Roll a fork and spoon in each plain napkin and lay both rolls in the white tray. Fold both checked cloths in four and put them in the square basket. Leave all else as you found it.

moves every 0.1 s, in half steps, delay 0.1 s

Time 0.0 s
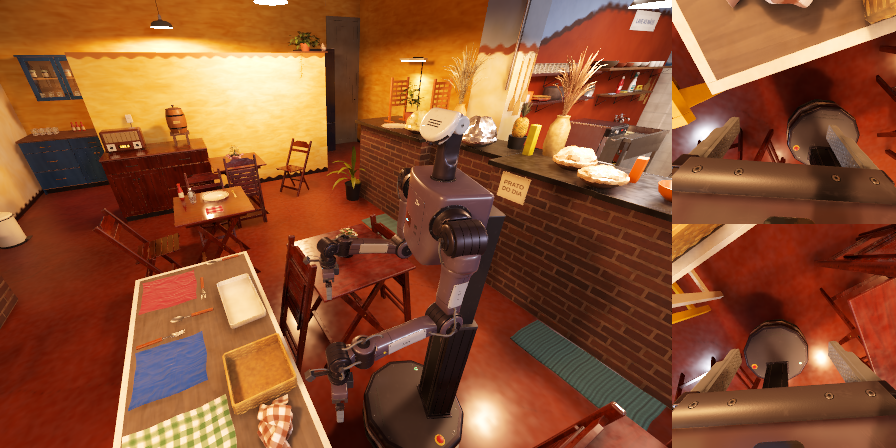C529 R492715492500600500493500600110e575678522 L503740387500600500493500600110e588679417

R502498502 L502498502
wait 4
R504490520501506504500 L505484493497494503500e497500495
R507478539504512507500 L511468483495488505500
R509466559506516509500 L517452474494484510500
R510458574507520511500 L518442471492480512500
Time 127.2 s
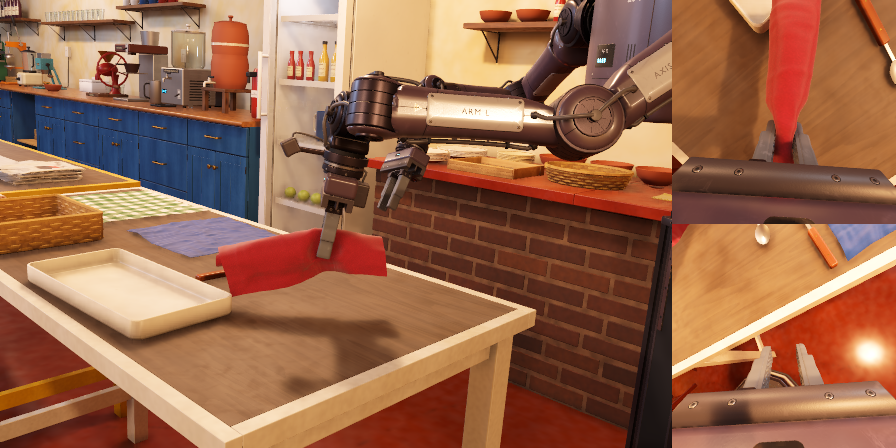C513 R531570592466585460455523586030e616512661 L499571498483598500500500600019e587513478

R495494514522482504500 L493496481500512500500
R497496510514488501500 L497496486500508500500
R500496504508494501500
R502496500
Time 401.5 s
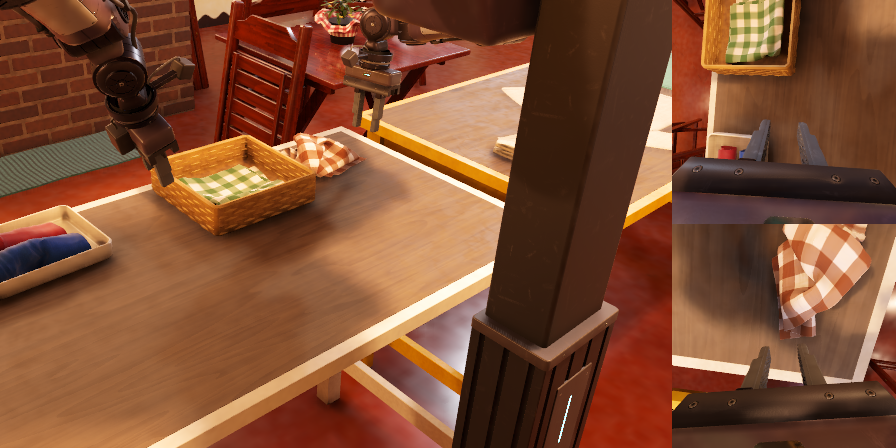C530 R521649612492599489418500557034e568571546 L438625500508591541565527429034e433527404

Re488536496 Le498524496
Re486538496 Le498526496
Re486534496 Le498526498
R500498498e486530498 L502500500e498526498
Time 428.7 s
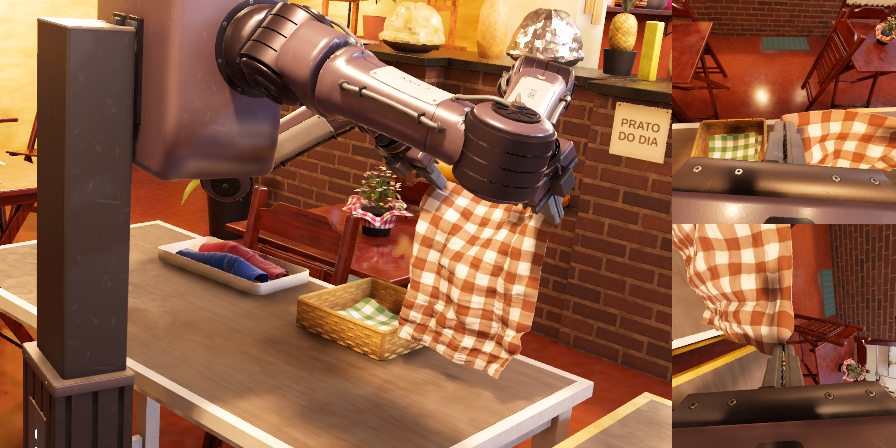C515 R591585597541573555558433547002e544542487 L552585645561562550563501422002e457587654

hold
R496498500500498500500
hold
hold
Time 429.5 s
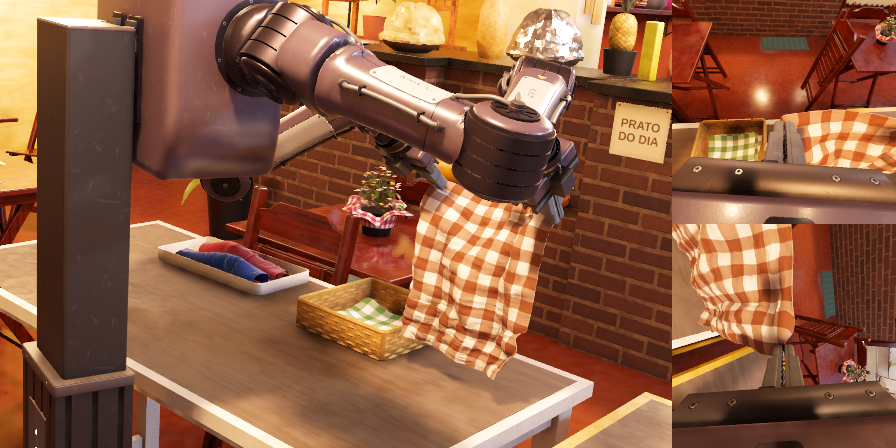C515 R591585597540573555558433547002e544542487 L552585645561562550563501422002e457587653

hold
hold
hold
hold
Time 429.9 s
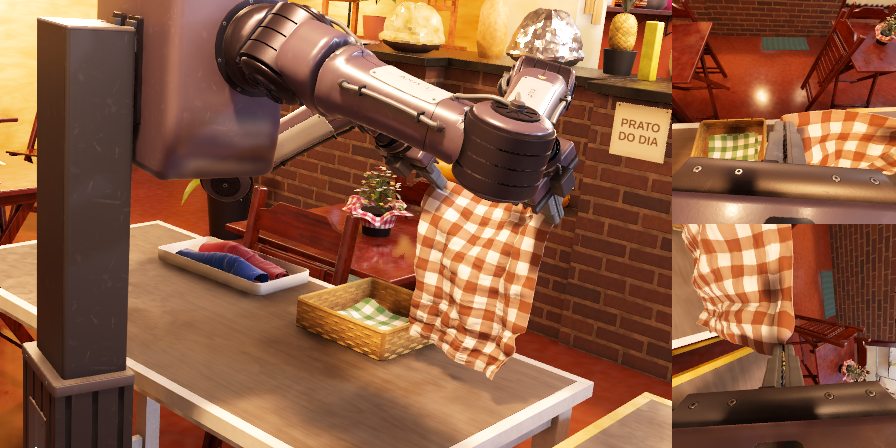C515 R591585597540573555558433547002e544542487 L552585645561562550563501422002e457587653

hold
hold
hold
hold
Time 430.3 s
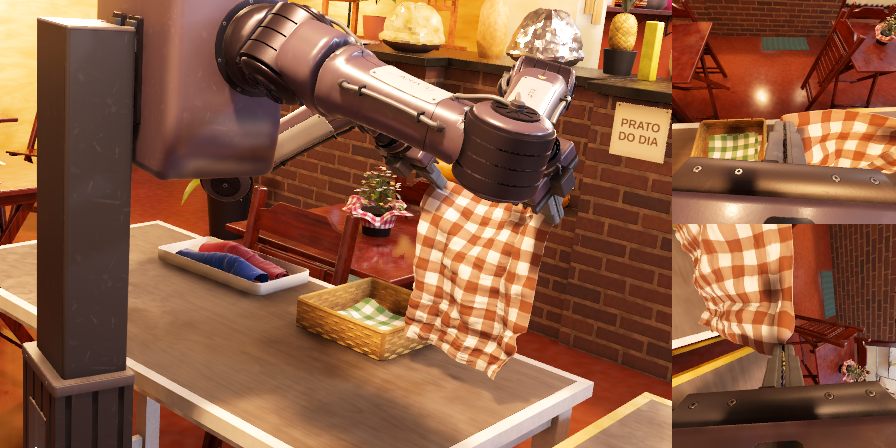C515 R591585597540573555558433547002e544542487 L552585645561562550563501422002e457587653

hold
hold
hold
hold
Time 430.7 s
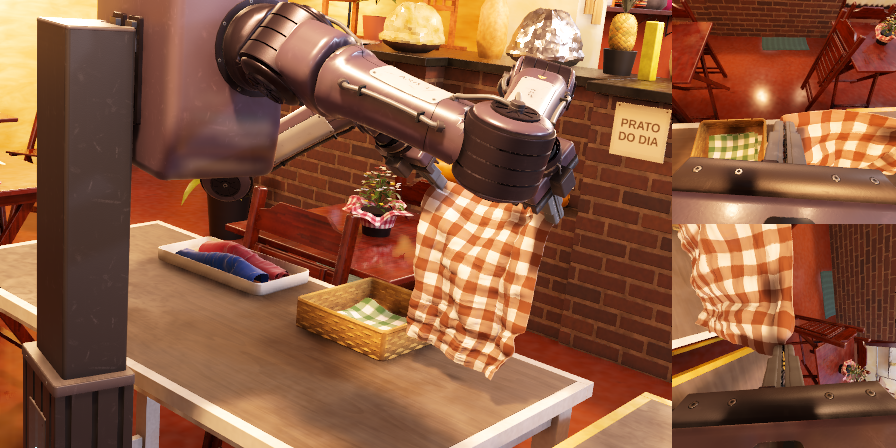C515 R591585597540573555558433547002e544542487 L552585645561562550563501422002e457587653

hold
hold
hold
hold
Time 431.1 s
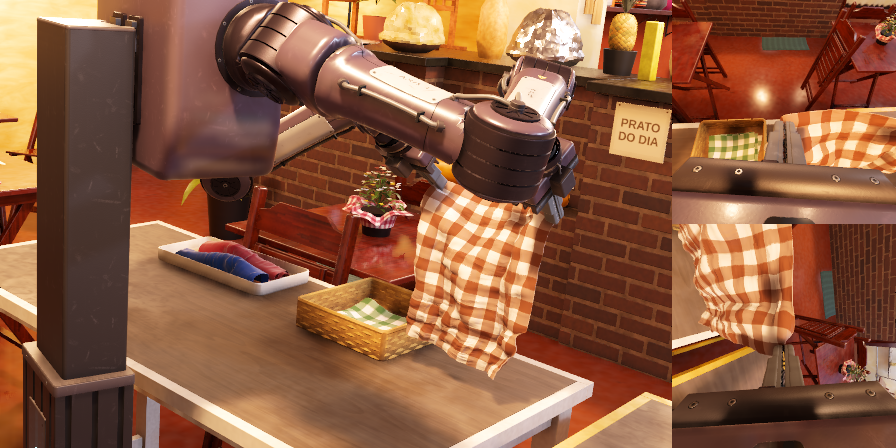C515 R591585597540573555558433547002e544542487 L552585645561562550563501422002e457587653

hold
hold
hold
hold
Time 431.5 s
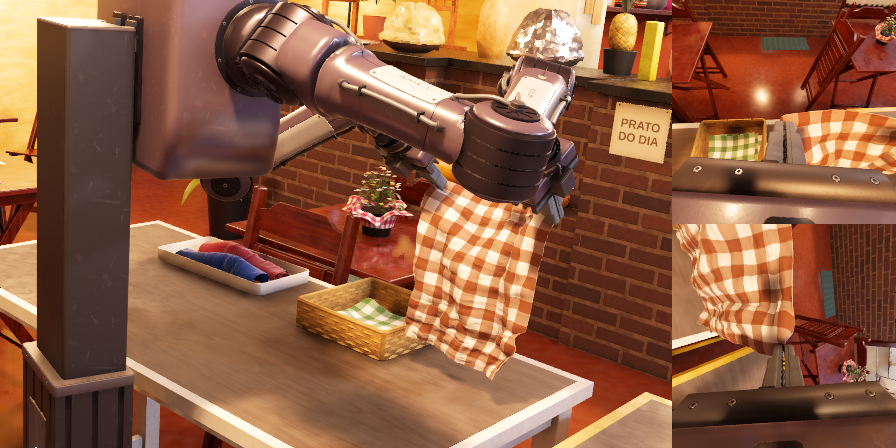C515 R591585597540573555558433547002e544542487 L552585645561562550563501422002e457587653

hold
hold
R496494502 L496494502
R496482502e502486504 L496482502e504482502
R498466502e502468502 L496466500e504462504
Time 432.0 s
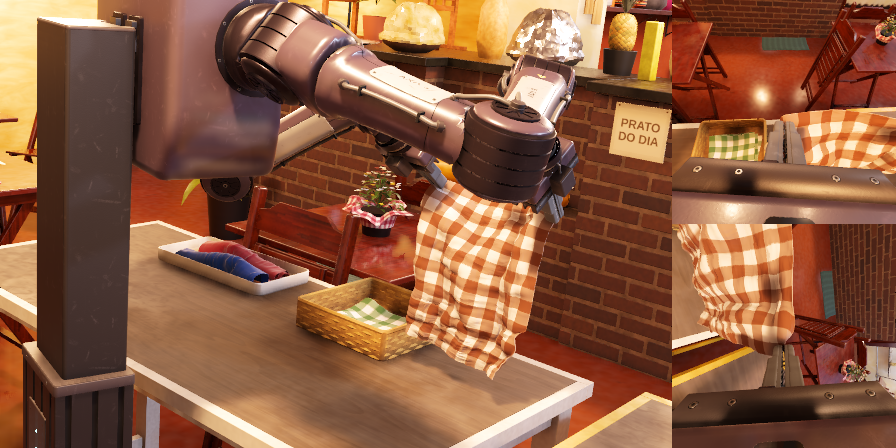C515 R591584597540573555558433547002e544542487 L551584645561562550563501422002e457587653

R498454500e502460504 L496454500e506452503
R496448500e502458504 L496450500e504454498
R496450500e504458504 L496450502e504456498
R496458500e502460504 L496456502e503454506
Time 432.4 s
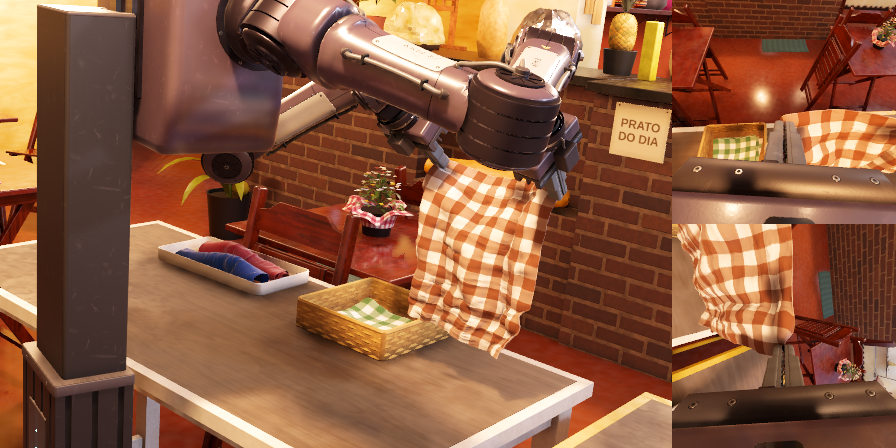C515 R591574597540573555558433547002e544533487 L551574644561562550563501422002e457579652

R496472502e500468502 L496472502e502456514
L498488502e503474512
Le503494506
hold
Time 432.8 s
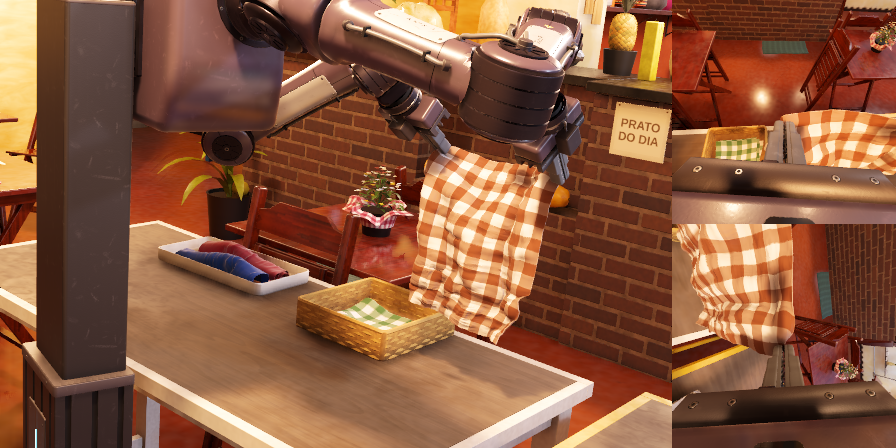C515 R591569597540573555558433547002e544526487 L551569645561562550563501422002e457571654

hold
hold
R496496500 L494498499
hold
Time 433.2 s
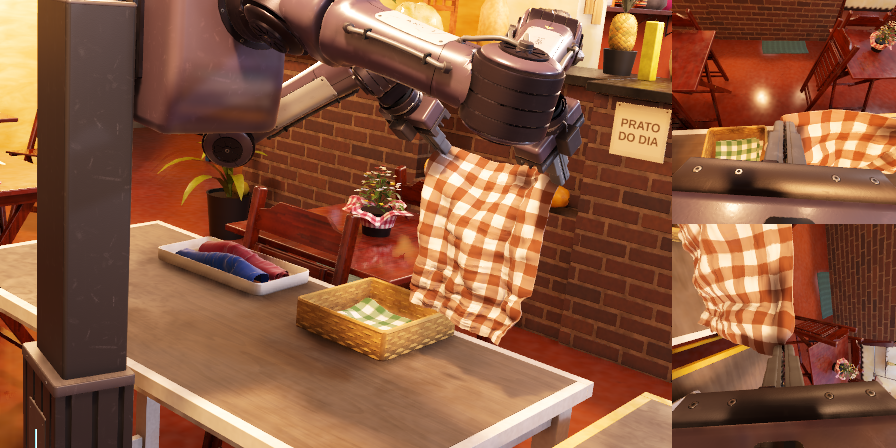C515 R591569597540573555558433547002e544527487 L552569645561562550563501422002e457572654

B499500501
B491499507
B478497517
L490494497500500498500 B464495528
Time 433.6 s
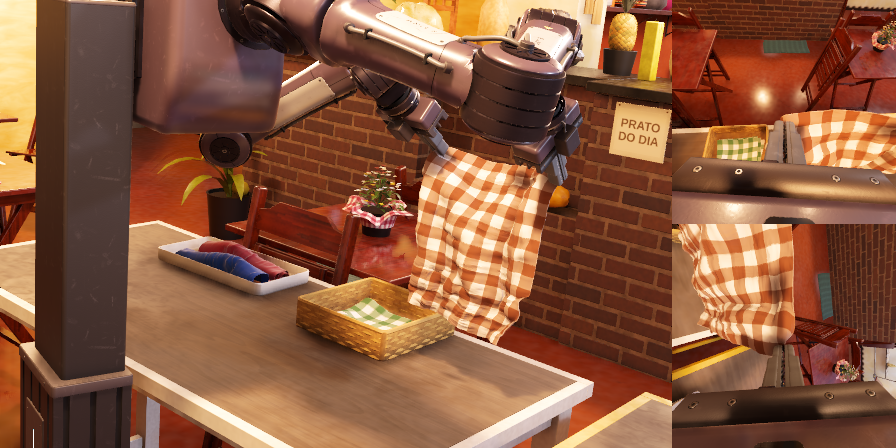C515 R590570599539574555557434548002e544526487 L549570645560562551564501423002e455572653

B453493537
B445492542
B442491545
B444491544
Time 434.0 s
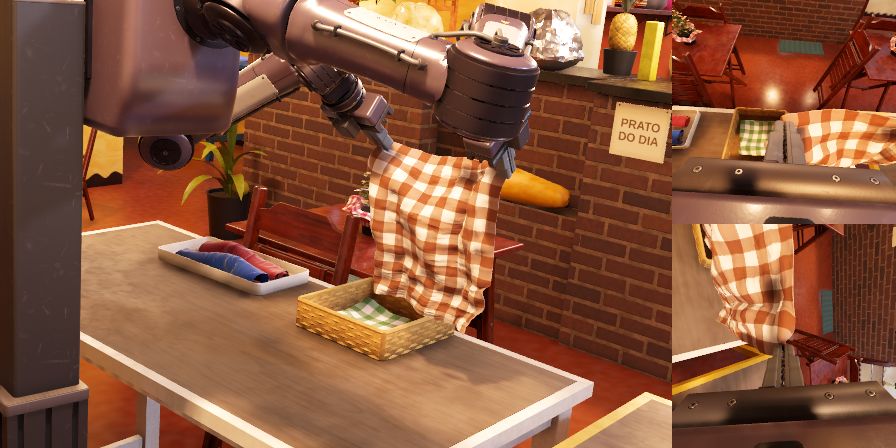C515 R567569600533573560551433554002e537526484 L522569642554561557572500431002e431572640

B450492540
B459494533
B470496524
B484498513
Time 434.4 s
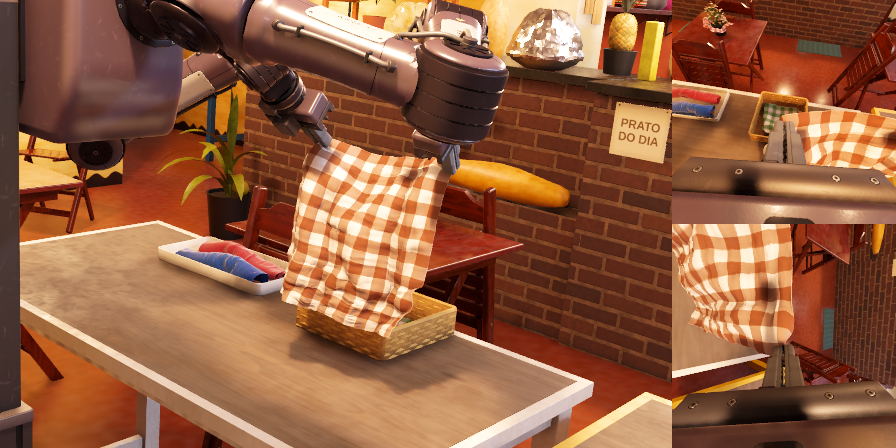C515 R549569600526573563545433559002e530527483 L500569637548561563579500439002e406571625

hold
hold
hold
hold
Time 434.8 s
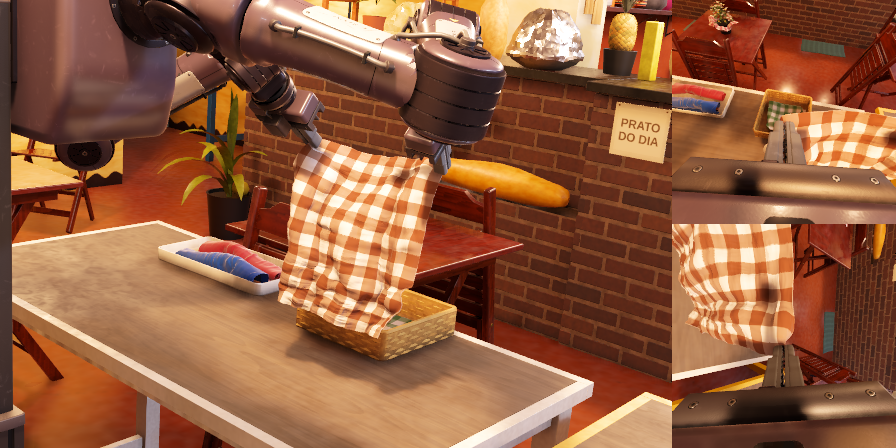C515 R546570601525573563544433560002e529527483 L496570637546562564581500441002e401571621

hold
hold
hold
hold
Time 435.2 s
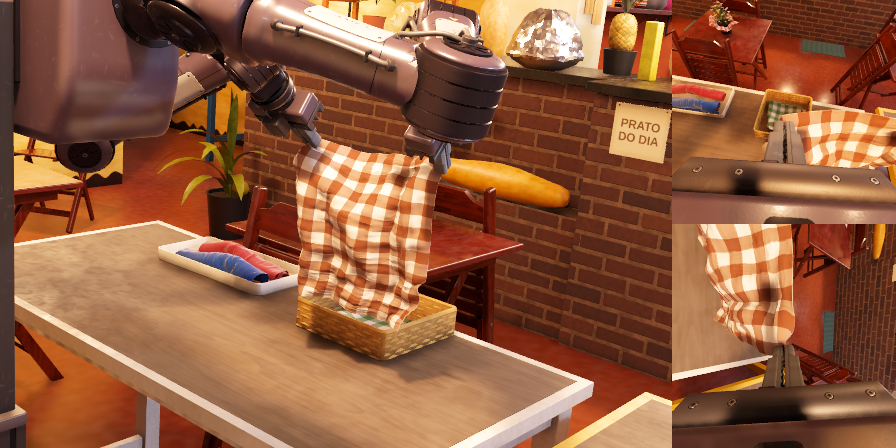C515 R545569600525573564544433560002e529526482 L495569636546561564581500441002e401572621

hold
hold
hold
hold
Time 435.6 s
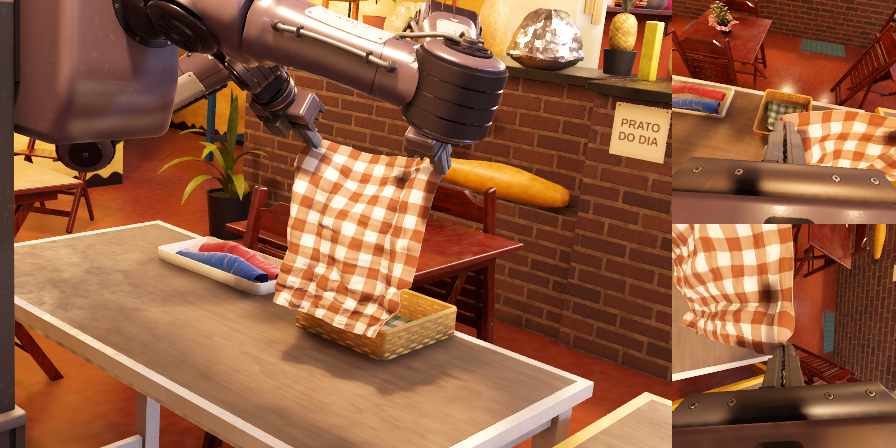C515 R546570601525573563544433560002e529527482 L495570636546562564581500441002e401572621

hold
hold
hold
hold
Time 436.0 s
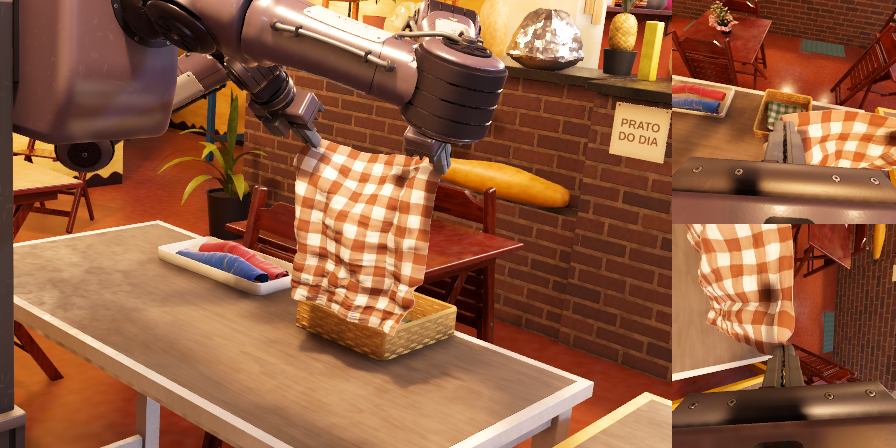C515 R546569600525573564544433560002e529526482 L495569636546561564581500441002e401572621

hold
hold
hold
hold
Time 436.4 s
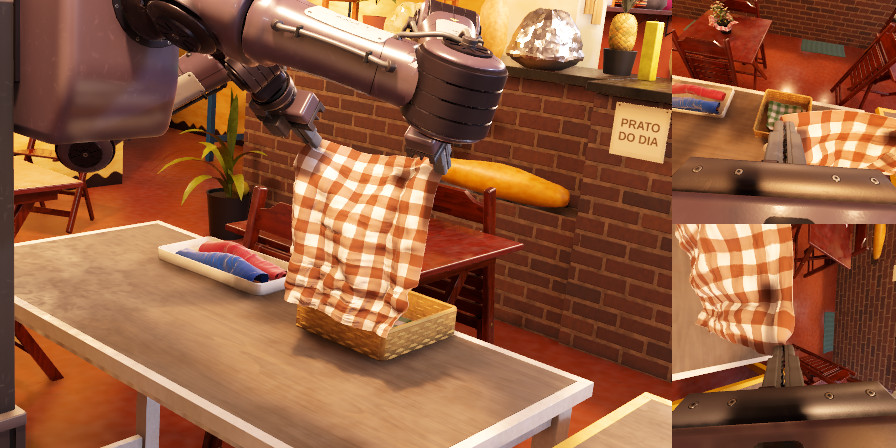C515 R546569601525573563544433560002e529527482 L495569636546562564581500441002e401572621

hold
hold
hold
L496498500
